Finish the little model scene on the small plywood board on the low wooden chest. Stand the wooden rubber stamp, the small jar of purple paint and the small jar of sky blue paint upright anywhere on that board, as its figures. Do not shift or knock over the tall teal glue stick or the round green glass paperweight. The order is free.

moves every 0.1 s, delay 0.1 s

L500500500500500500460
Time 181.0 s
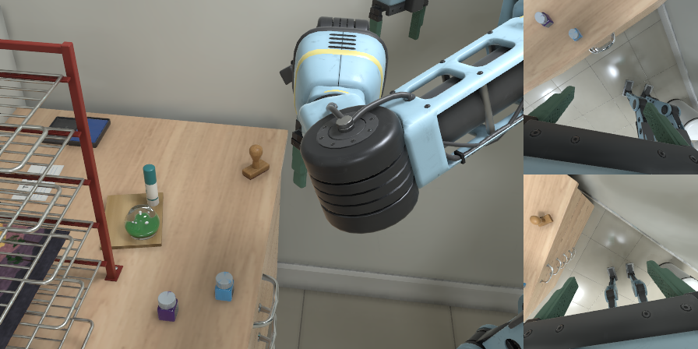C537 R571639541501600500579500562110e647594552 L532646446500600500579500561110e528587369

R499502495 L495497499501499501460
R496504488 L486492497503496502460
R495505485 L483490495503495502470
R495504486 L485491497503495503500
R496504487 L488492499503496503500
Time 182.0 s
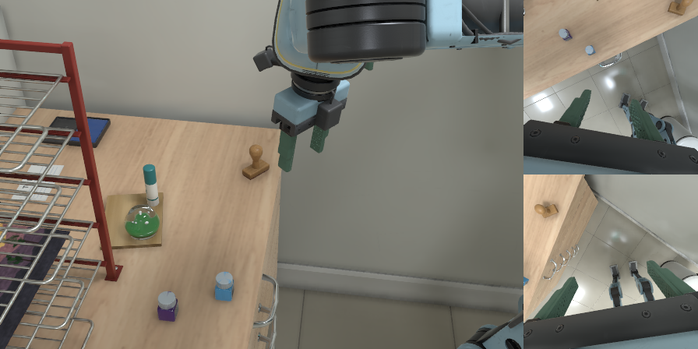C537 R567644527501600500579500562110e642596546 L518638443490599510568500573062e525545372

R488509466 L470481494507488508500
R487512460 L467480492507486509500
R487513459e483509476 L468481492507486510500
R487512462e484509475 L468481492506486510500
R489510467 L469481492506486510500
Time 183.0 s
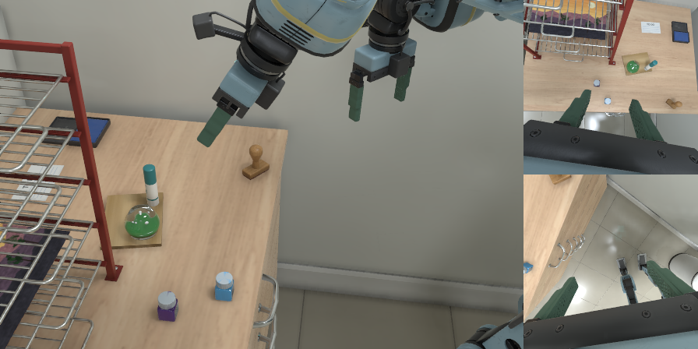C537 R559652500501600500579500562110e630600529 L481616432446583512521500598062e536529366

L466478490502489510500
L474484492501493506500
L484491495500497502500
L493496498500499501500
L498498500
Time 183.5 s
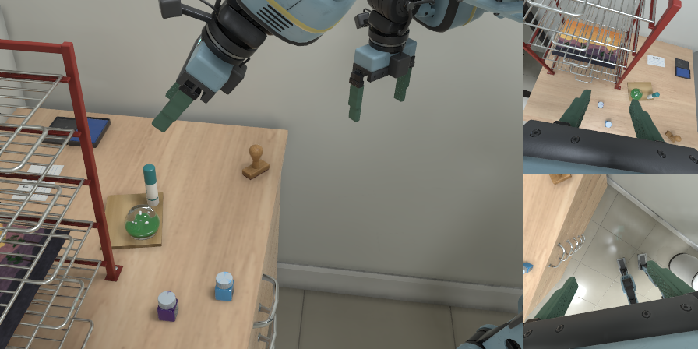C537 R559652500501600500579500562110e630601529 L472610429439579508512500599062e537529365

hold
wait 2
R500503500 L500503500
R500507499e498504504 L500508500499500500500e499505502
R500511499499500499500e496507509 L500512500e499508503
R501515499e496512510 L501515500500500499500e501510504
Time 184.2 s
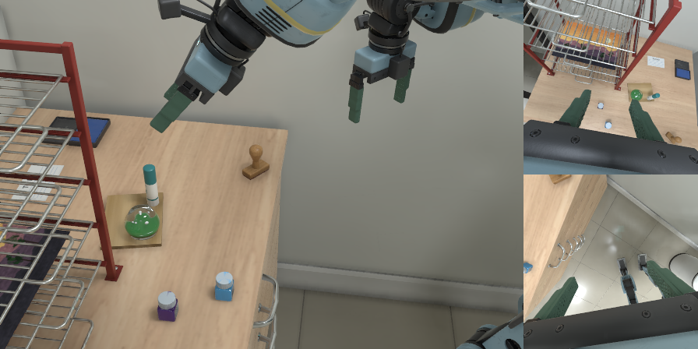C537 R559654500501600499579500562110e629602530 L472612429439579507512501599062e536531366

R500515500e496516510 L500515500e502510504
R500518500e496520511 L500518500500500500500e502513505
R501522500e496522511 L500522500e502516506
R500524500e496522509 L500523500e501518505
R499524500e496521507 L500524500e500519503
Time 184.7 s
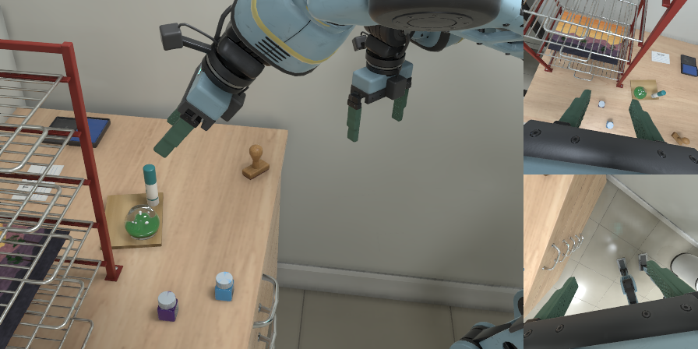C537 R559666499502600499579500562110e627613536 L472623429440580507512501599062e537539369

R500521500e497521507 L500521500e501518503
R500519500e497521506 L500519500e502517503
R500519500e497520505 L500519500e502516503
R499519500e497519505 L500520500e501517503
R499519500e498519504 L500520500e501517502
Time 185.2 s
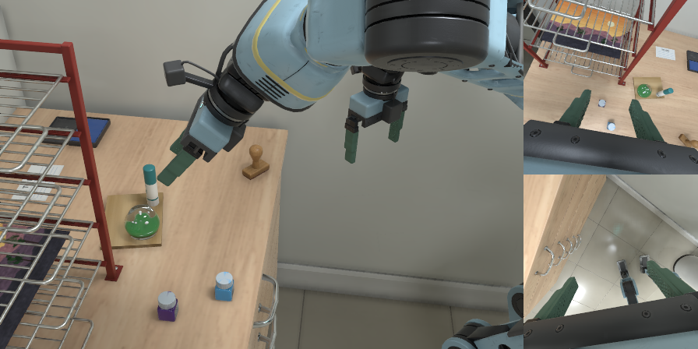C537 R559679500501600499579500562110e625625539 L472636429440579507512501599062e537549370

R500519500e498519504 L500518500e501517502
R500519501e498519504 L500518500e501517502
R500519501e498519504 L500519500e501517502
R500520500e498519504 L499520500e500519501
R500520500e498519503 L500520500e500519501
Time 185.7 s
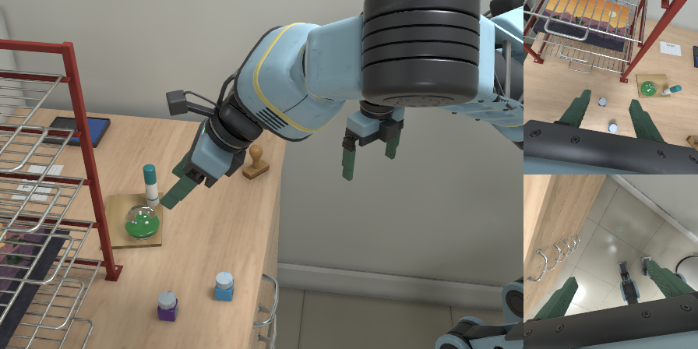C537 R559688500501600499579500562110e624635541 L472646429440579507512501599062e538559371

R500519500e498518503 L500519500e500517502
R500520501e498518503 L500520500e500518502
R500520501e498519503 L500521500e500519501
R500521500e498519503 L500521500e499519501
R500521500e498519503 L500520500e499518501
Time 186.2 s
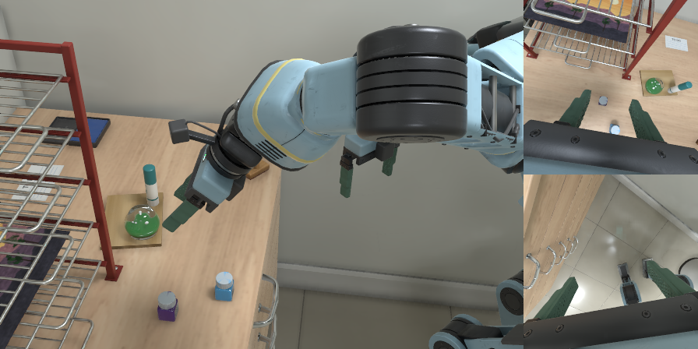C537 R559699500501600499579500562110e623646542 L472657429440579507512501599062e537569372

R500520500e498519503 L500519500e500518502
R499519500e498519503 L500519500e501517502
R500520500e498519504 L500521500e500519502
R500520500e498519504 L499520500e500518502
R500521500e498520504 L500521500e500519502
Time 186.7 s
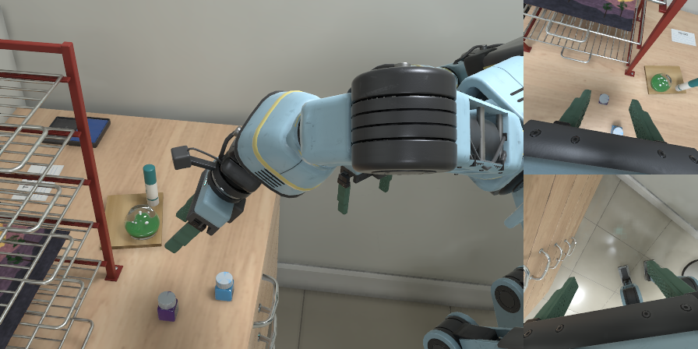C537 R559712500501600499579500562110e622656544 L471669429440579507512501599062e537579373

R499521500e497520504 L500521501e500519502
R499521501e497521504 L500521501e500519503
R500520500e497521505 L500520500e501518503
R500521500e497521505 L500521500e501519502
R500522500e497521505 L500522500e501520503
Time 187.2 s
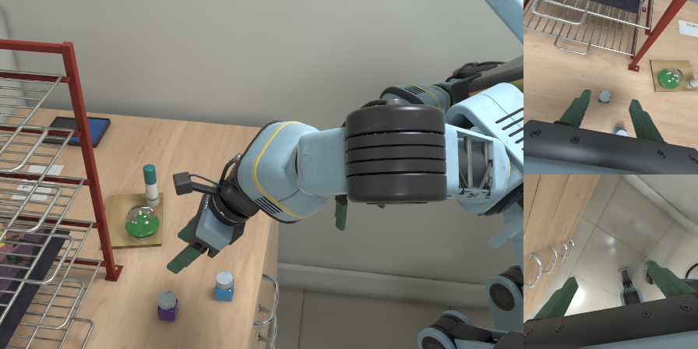C537 R559722500501600499579500562110e620668547 L471680429440579507512501599062e538590374

R500521500e497521505 L500521500e502519503
R500519500e496521506 L500519500e503517503
R500520501e496521506 L500520500e503518503
R500521501e496521506 L500520500e503519503
R500520500e495520506 L500520500e503518503
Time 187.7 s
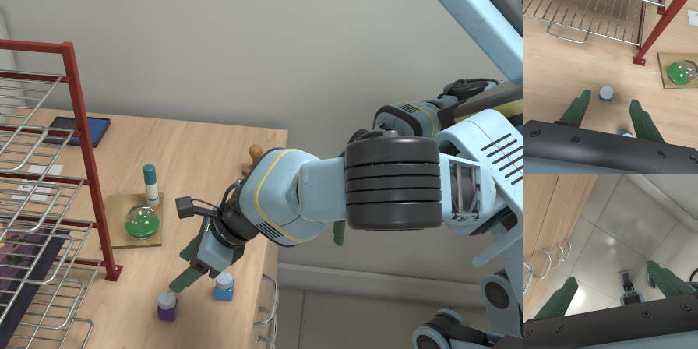C537 R559734500501600499579500562110e618680550 L471691429440579507512500599062e539600376

R500517500e495519506 L500518500500500501500e505516504
R500514500501500501500e494518506 L500514500e507513505
R500511500e495513505 L500510500e506511503
R500507500e497506503 L500507499e504507501
Re498500501 L500504499501500500500e501504499
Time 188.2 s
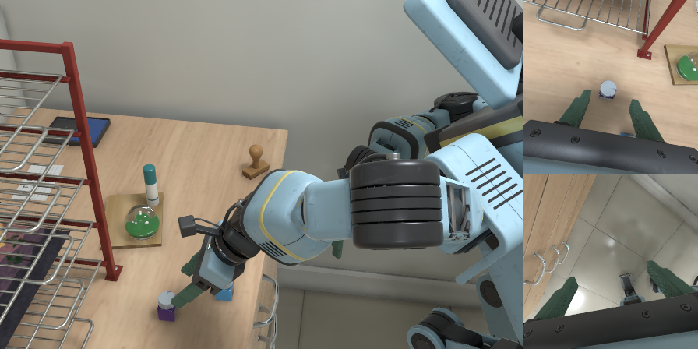C537 R559741500500600500579500562110e615687553 L471699429439579507512501599062e542607378

Le500502499
hold
hold
L497504500
L493508499499500500500
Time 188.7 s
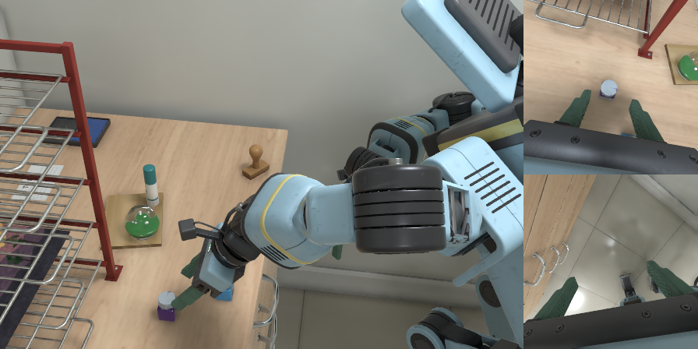C537 R559742500500600500579500562110e615687553 L471701429439579508512500599062e541608378

L489514499
L486518500
L485520501
L486518501500500500490
L490513501
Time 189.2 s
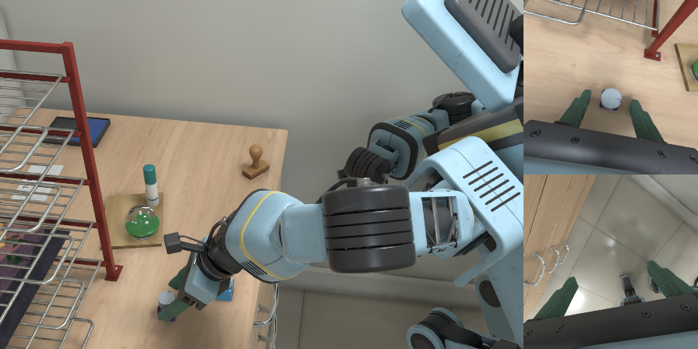C537 R559742500500600500579500562110e615687553 L463710429439579507512500599052e533616378

L495508501
L498504501
hold
hold
L500500500500500500460
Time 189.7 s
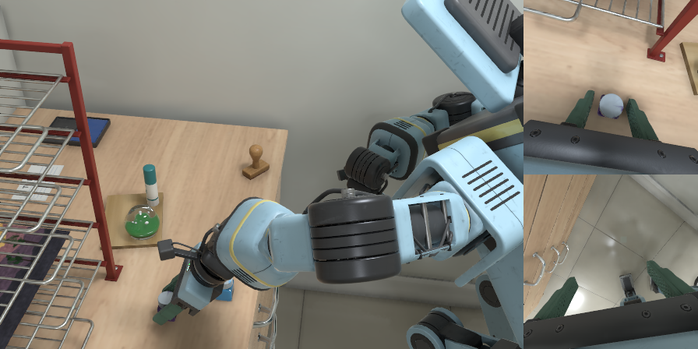C537 R559742500501600500579500562110e615687553 L462711429439579507512500599052e531618378

L500500500500500500460
L500500500500500500460
L500500500500500500469
hold
hold
L500491500
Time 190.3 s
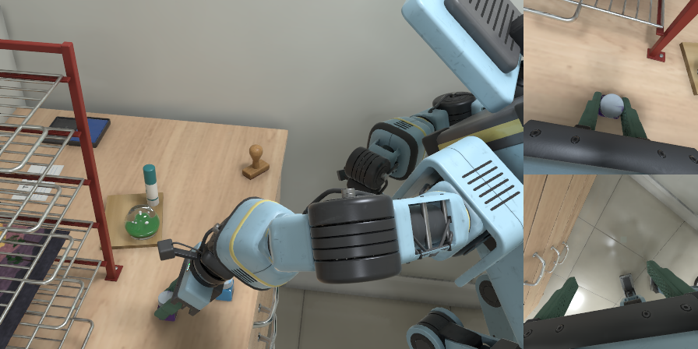C537 R559742500501600500579500562110e615687553 L462711429439579507512500599030e531618378

L499480502
L498470512501499500500
L497464523501497500500
L495466532500494500500
L493472538500492500500
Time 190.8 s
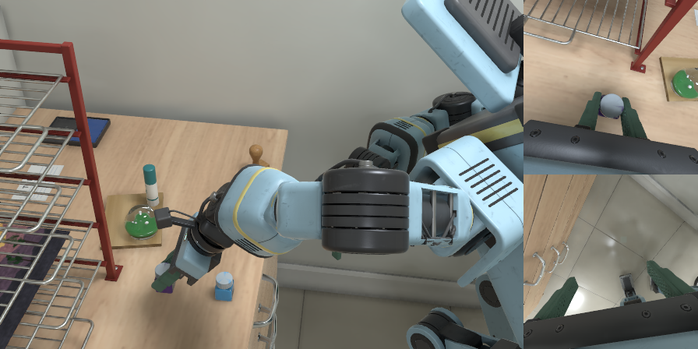C537 R559742500500600500579500562110e615687553 L460694440439579503506500600030e532610383

L491478542500490500500
L490482543500490500500e472504532
L487484543501489500500e474500540
L483485543501488501500e478496548
L476490541500489501500e481496553
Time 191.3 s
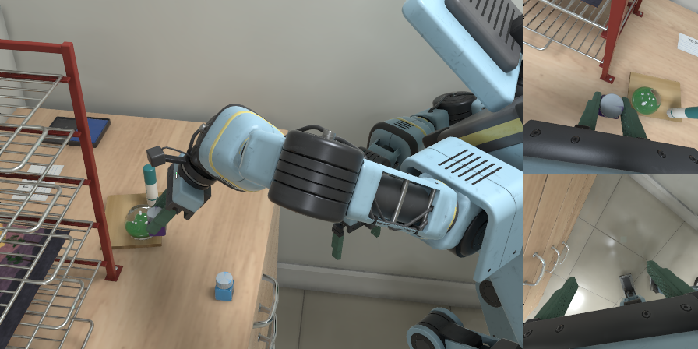C537 R559742500501600500579500562110e615687553 L452685463439579489484501599030e518610403

L469495537500490500500e484499554
L463502528501490500500
L460510520501491501500
L466520512501492501500
L475527506500494501500
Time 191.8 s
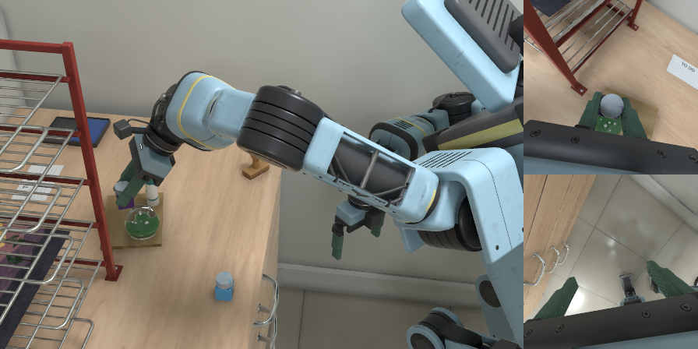C537 R559742500501600500579500562110e615687553 L435689474443579479467500594030e509615429

L486523502500497501500
L495515501
L500507499e497505498
hold
hold
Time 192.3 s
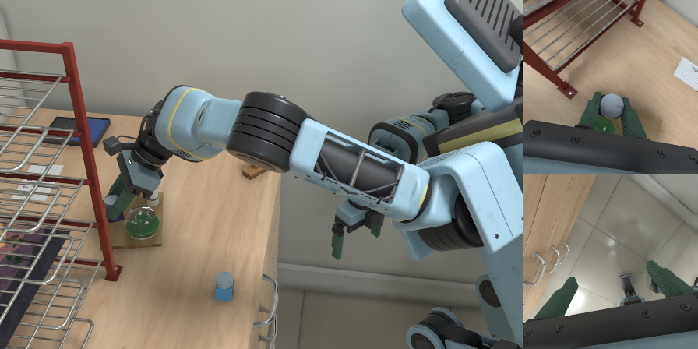C537 R559742500501600500579500562110e615687553 L431697475442579478464500593030e506620432

hold
L496503499
L493507497
L494514498
L496519499
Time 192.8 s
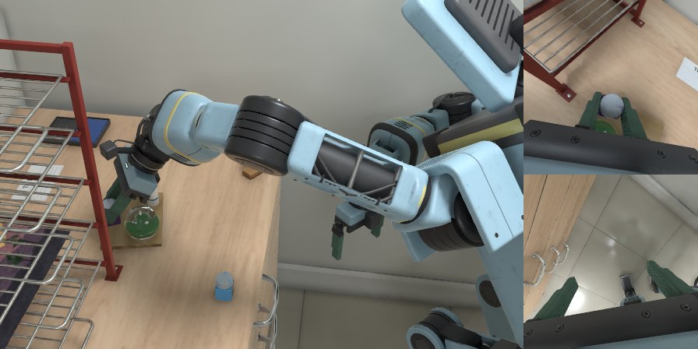C537 R559742500501600500579500562110e615687553 L429700474443579478464500593030e505622433

L498520499
L500519499
L501514500
L500509500
L500505500
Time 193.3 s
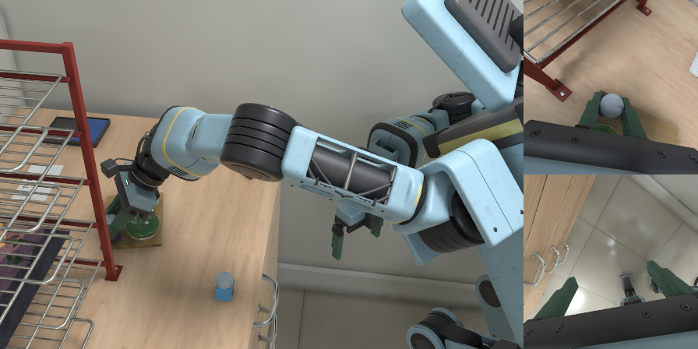C537 R559742500501600500579500562110e615687553 L429709474442579478464500593030e503626435

L500502500500500499517
L500502500
hold
hold
hold
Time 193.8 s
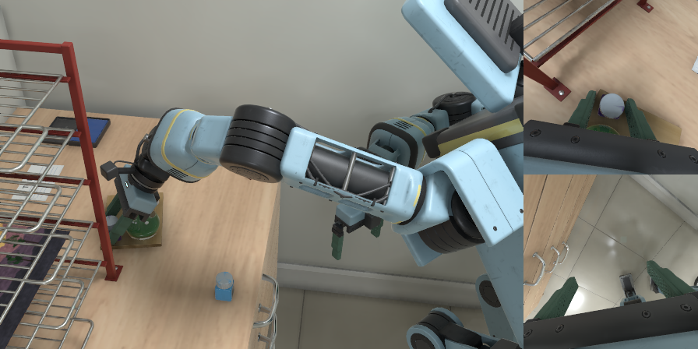C537 R559742500501600500579500562110e615687553 L429710474443579478464500593047e503627435

hold
L500491500500499501500
L503480499
L513470497501501500500
L523466494501503498515
L531468491501505496500
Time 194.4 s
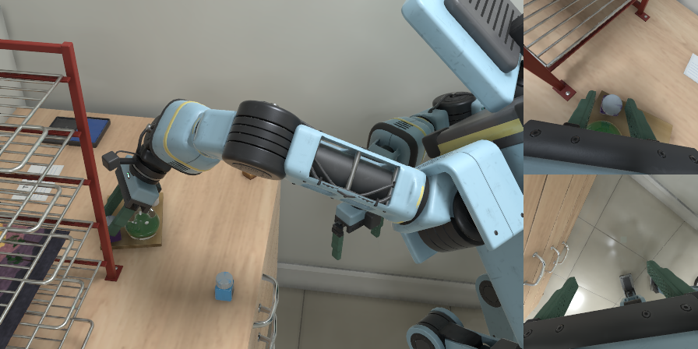C537 R559742500501600500579500562110e615687553 L432700473443579479465499594048e506620428

L537473487501507494500
L540478484501508493500e515487455
L542482480501509493500e516493453
L542487478501510492500e516501451
L542491476501510491500e517507451
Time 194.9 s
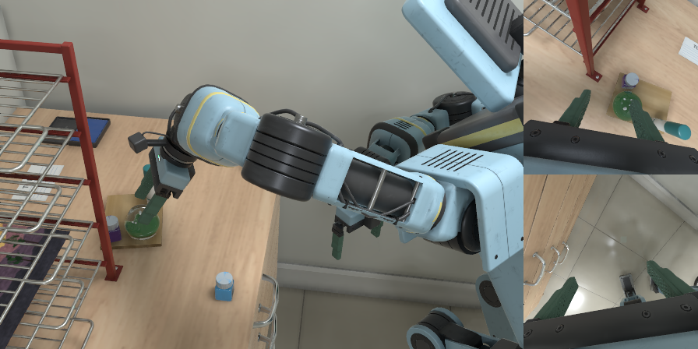C537 R559742500501600500579500562110e615687553 L454686465449585490479499598062e515615402

L543492475501510491500e519508454
L543494475500511491500e522506458
L543497473499511491500e526502463
L542502472499510491500e530499467
L540510471499509491500e531497471
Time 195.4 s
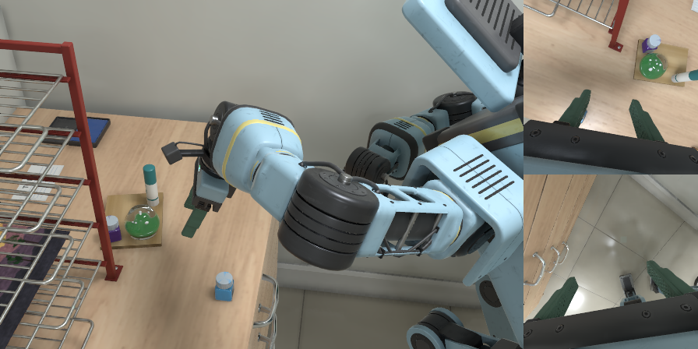C537 R559742500501600500579500562110e615687553 L480683450464593501501500600062e529617380

L536518472499508492500
L525526478499507494500
L514531486499505495500
L505526493499503497500
L500517498
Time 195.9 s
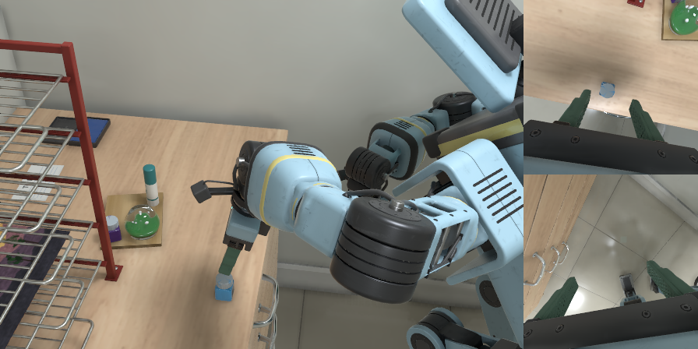C537 R559742500501600500579500562110e615687553 L492695441473596504513500599062e537618373

L499508499
L499502500
hold
hold
L499504500500500499500
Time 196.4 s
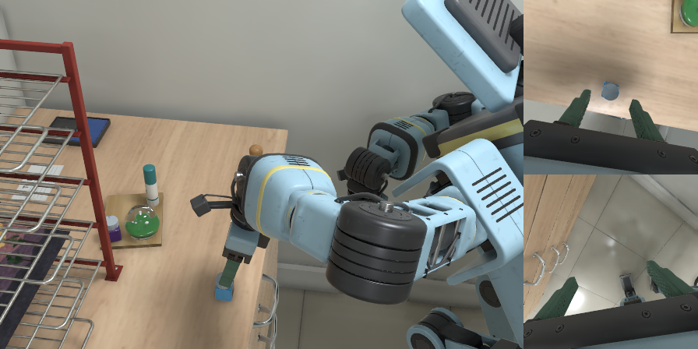C537 R559742500501600500579500562110e615687553 L491698441474596504513500599062e536618373

L498509500
L496515501
L495520501
L494521500
L495519500500500500490
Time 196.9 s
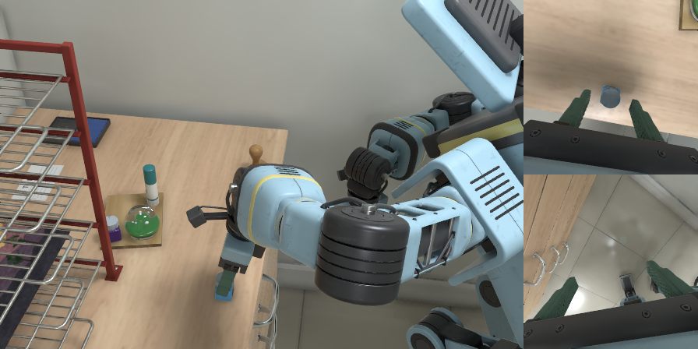C537 R559742500501600500579500562110e615687553 L489708441475597504513500599062e532622375

L497513500
L498508501
L499504500
hold
L500500500
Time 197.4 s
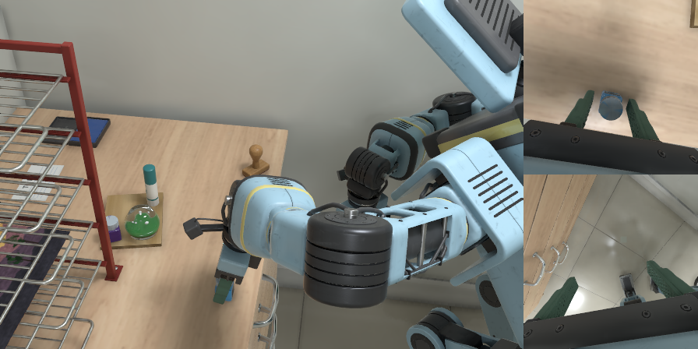C537 R559742500501600500579500562110e615687553 L488711441475597504513500599052e529624376

L500500500500500500460
L500500500500500500460
L500500500500500500460
L500499500500500500469
hold
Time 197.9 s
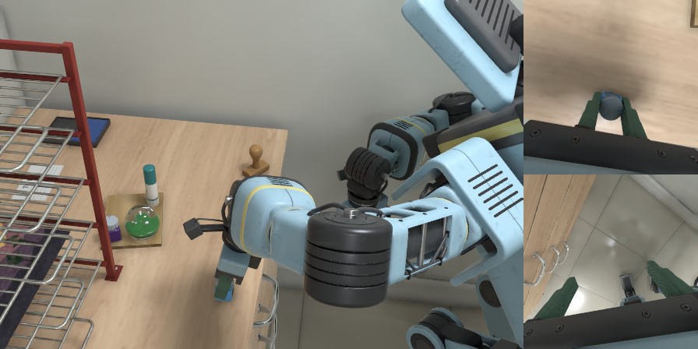C537 R559742500501600500579500562110e615687553 L488711441475597504513500599030e529624376

hold
L500500500
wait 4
Le499507497
Le499516492
Le499520491
Le499520492
Le499518493
